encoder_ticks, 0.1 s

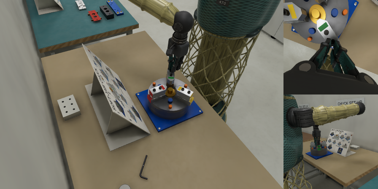R joints 97 38 69 133 81 74 115, 497 -57 165, 1 0 -100, -33 -94 0, 11. Torso joints 798. Base. Camera 1197 246 832, -53 -37 -76, -58 81 1
3150,2485,2830,3564,2975,2892,3351,11,798,0,0,2048

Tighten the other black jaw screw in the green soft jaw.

3141,2483,2844,3558,2981,2899,3560,0,795,0,0,2048
